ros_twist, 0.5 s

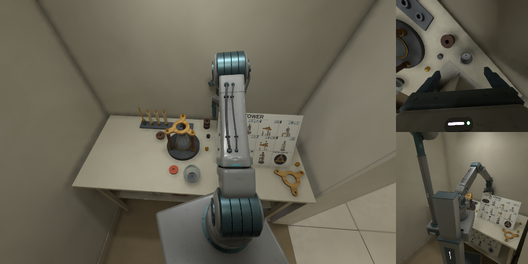R 618 -237 170, -7 -3 -100, 44 -90 0, 106. Base. Head -19 52. Camera -6 124 861, 58 -20 -79, -33 -94 0

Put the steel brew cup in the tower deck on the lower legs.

twist: {linear: {x: 0.003, y: -0.035, z: -0.138}, angular: {x: 0.04, y: -0.10, z: -0.18}}
gripper: {position: 0.106}
cmd_vel: {linear: {x: 0.000, y: 0.000}, angular: {z: 0.000}}
head: {pan: 0.00, tilt: 0.00}
